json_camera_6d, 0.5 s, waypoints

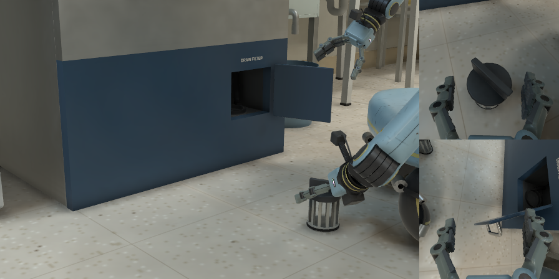R 349 -202 1642, -62 78 -3, -68 -52 51, 104. L 253 126 1297, -25 35 90, 95 -8 30, 104. Camera 548, 0 -96 -27
{"right": {"position": [0.349, -0.202, 1.642], "rotation": [-0.383, -0.339, -0.860, -0.683, -0.523, 0.510], "gripper": 0.104}, "left": {"position": [0.253, 0.126, 1.297], "rotation": [-0.180, -0.934, 0.309, 0.951, -0.085, 0.298], "gripper": 0.104}}

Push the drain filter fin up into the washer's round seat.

{"right": {"position": [0.349, -0.202, 1.642], "rotation": [-0.383, -0.339, -0.859, -0.682, -0.523, 0.510], "gripper": 0.104}, "left": {"position": [0.253, 0.126, 1.297], "rotation": [-0.184, -0.932, 0.311, 0.951, -0.088, 0.297], "gripper": 0.054}}
